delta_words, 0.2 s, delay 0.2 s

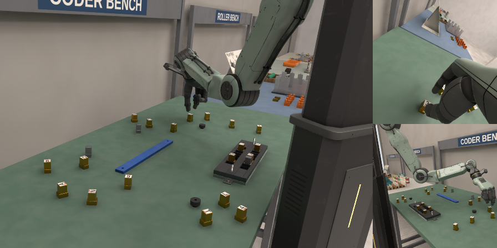R 62 393 1472, -5 99 11, 61 -6 79, 15, tips 20 33 148, 21 80 150, 8 52 90, -13 49 79. Base. Camera 1323, 3 31 95, 100 -9 0

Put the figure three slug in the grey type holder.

R left 3 down 8 near 1 tipaway 1 tipleft 1 close 1t500500500i500499499m500500500r500500500 B500500500
